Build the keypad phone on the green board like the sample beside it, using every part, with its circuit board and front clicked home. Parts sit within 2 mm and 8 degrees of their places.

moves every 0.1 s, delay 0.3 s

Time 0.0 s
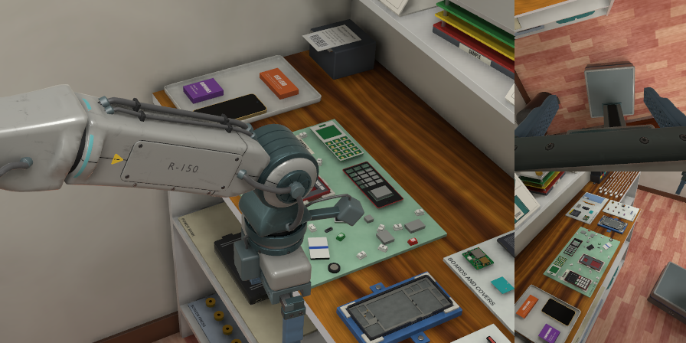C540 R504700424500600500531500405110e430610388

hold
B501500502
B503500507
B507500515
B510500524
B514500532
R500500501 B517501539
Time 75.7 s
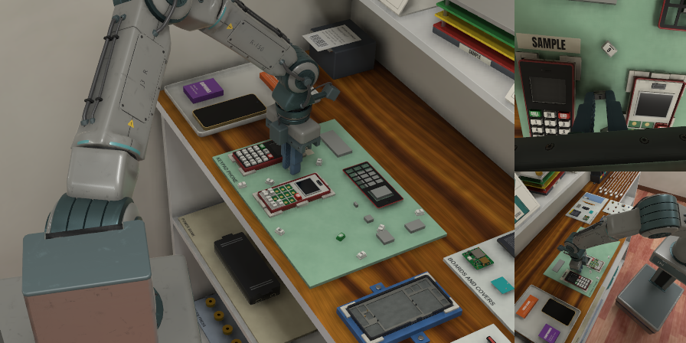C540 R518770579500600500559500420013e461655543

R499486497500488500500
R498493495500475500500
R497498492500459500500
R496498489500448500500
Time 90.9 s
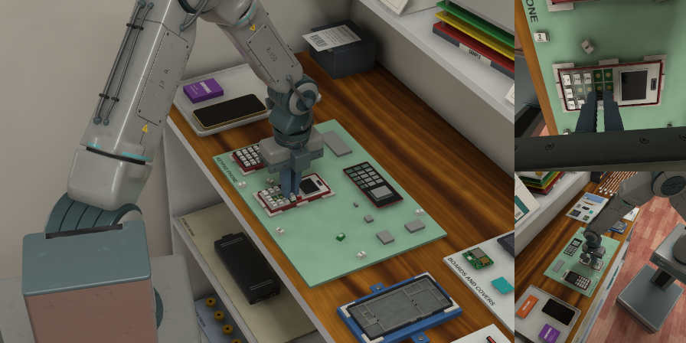C540 R516767556500600500589500545007e475638524

R500500499500500500507
hold
R500500500
hold
R500498500
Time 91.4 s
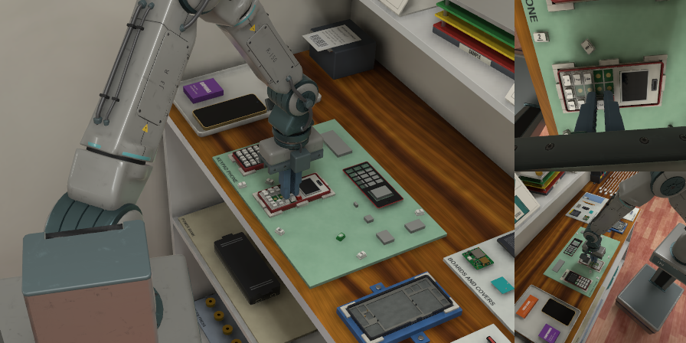C540 R516767556500600500589500545014e475638524

R500494500
R506491499500501500505
R517491497500502500500
R533493495500503500500
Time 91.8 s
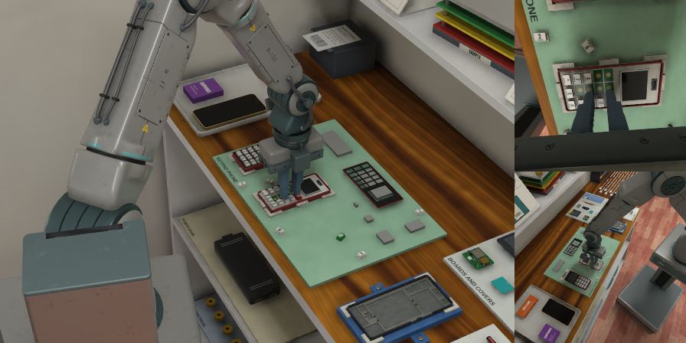C540 R516766556500600500589500545014e475637523

R548496493500505500500
R557498492500506500500
R559500491500506500500
R559503491500506500500
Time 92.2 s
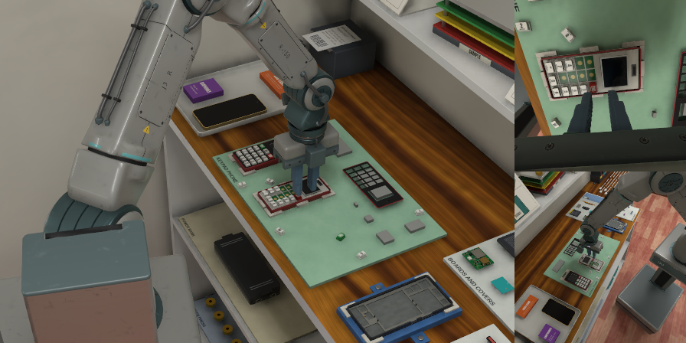C540 R528763554500600500591500541019e480638522

R559505491500507500500e532526500
R559505491500507500500e532529500
R559503491500506500500e532530497
R552502492501505499500
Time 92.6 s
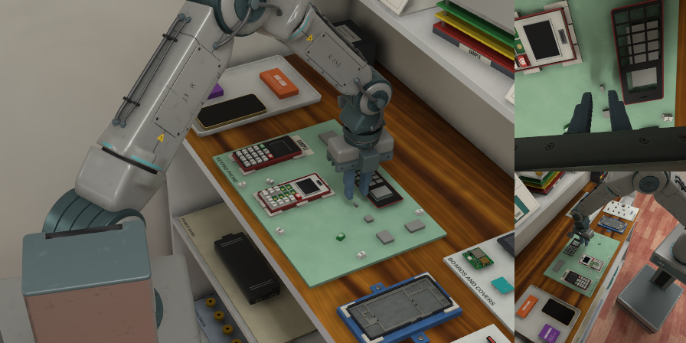C540 R553764551500600500595500532019e494648521

R539504494501504499500
R522505497500503499500
R510505499
hold
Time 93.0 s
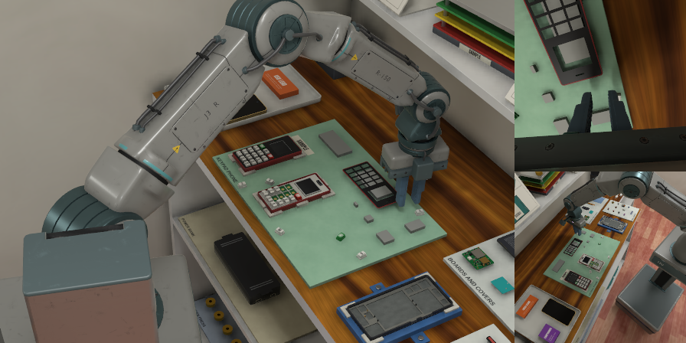C540 R573765548500600500597500525019e504657520

hold
R499500501
hold
hold
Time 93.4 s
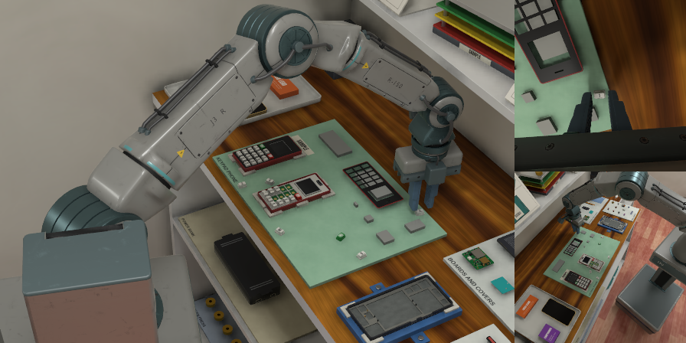C540 R577767547500600500597500523019e508661519

R499505500
R499509500
R500509500500501501500
R500505500
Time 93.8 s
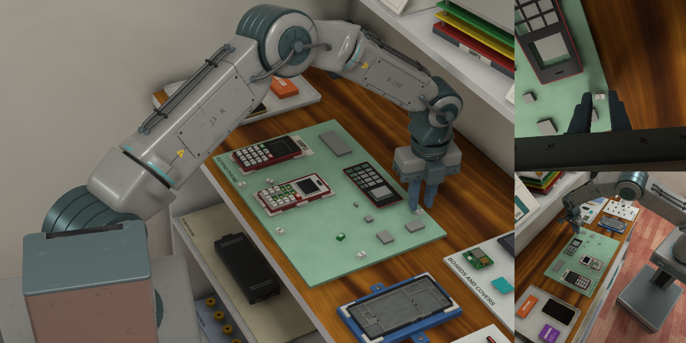C540 R577767548501600500597500524019e508661520

hold
R500500500500500499491
hold
hold
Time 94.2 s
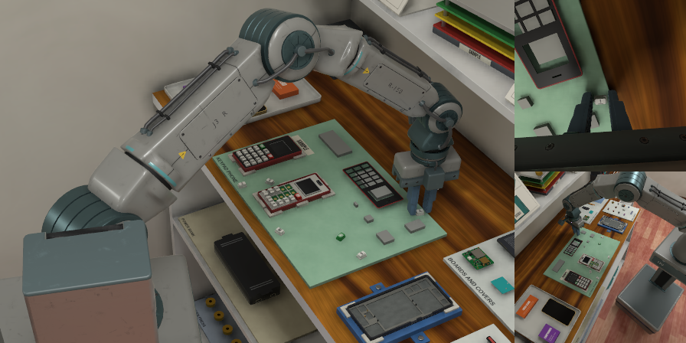C540 R576770548500600500597500523019e509663520

hold
R500498500500500500497
R500491500
R498484500500501500500
R487485503500507500500
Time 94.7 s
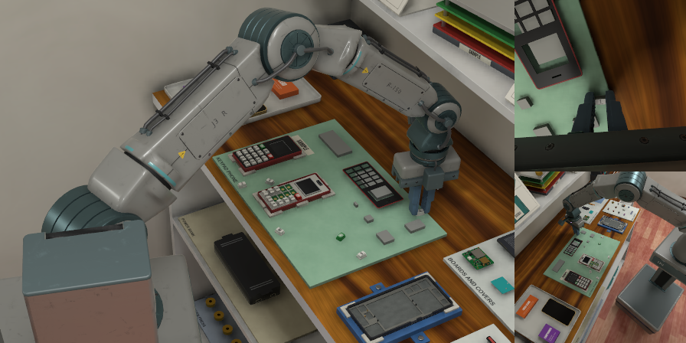C540 R577770548500600500597500523013e508663520

R474492506500515501500
R457497511500525500500
R446498513500533500500
R439496515500537500500e453478520
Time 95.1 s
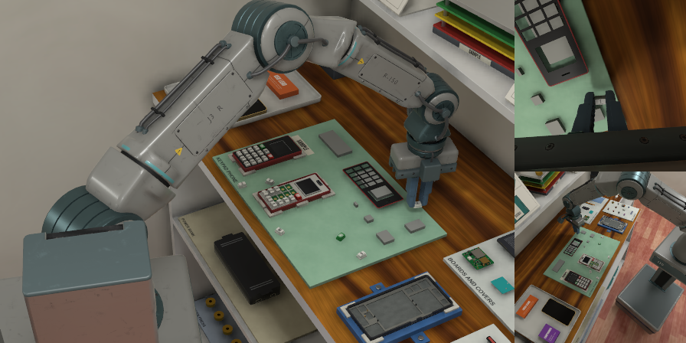C540 R573765548500600500599500516013e506659520

R439495515500538500500
R439496515500538500500
R438498515500537501500
R438500515500537501500
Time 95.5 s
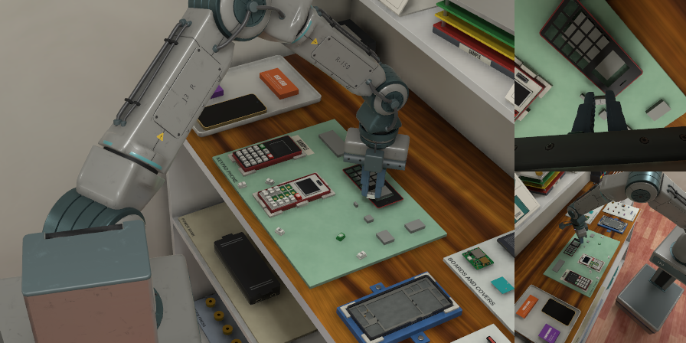C540 R551764554500600500595500470013e491650526

R441503514500536500500
R453504511499530500500
R467504508499521501500
R484504505500511501500
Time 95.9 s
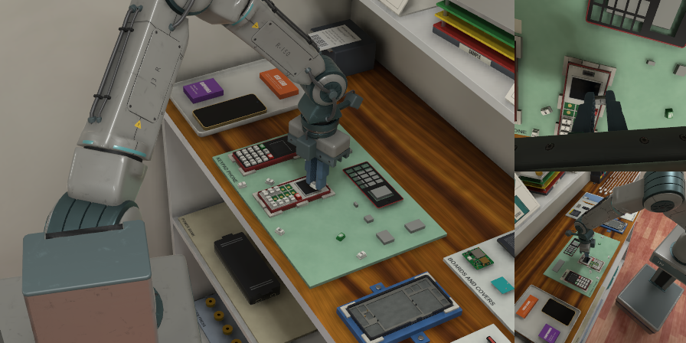C540 R526763560500600500566500425013e471644532

R495504501
hold
hold
hold
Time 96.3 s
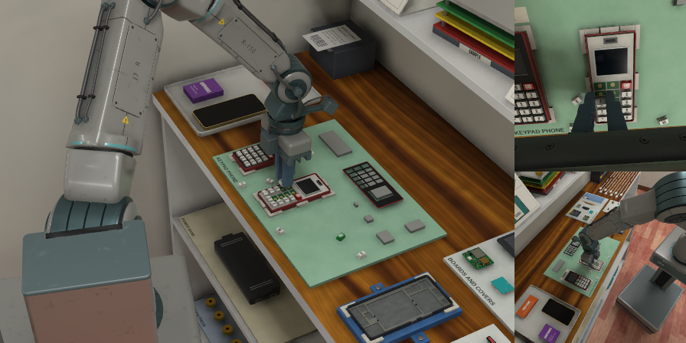C540 R514765563500600500545500410013e459643535

R500504501e498504504
R500507501
R500507500
R501504500
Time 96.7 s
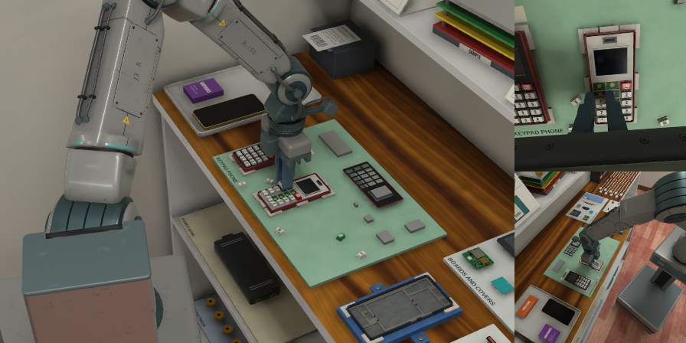C540 R514765563500600500545500411013e460644535

R500502499
R500501500500500500507
hold
R500500500
